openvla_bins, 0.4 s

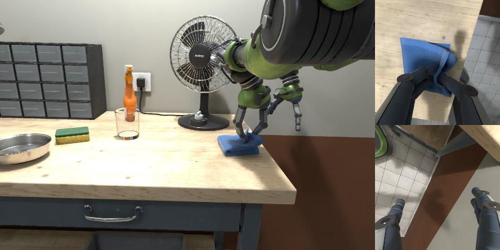R 394 -24 992, -7 87 49, -50 -46 73, 126, tips 0 -75 146, 12 74 147, -12 74 147. L 179 33 707, -7 95 29, 100 6 5, 0, tips 0 6 145, 12 -8 147, -12 -8 147. Camera 1180, 2 -96 -29

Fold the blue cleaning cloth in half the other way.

128 128 128 128 128 128 255 128 128 128 128 128 128 128 128 128 106 99 118 128 128 128 0 128 128 128 128 128 128 128 128 128
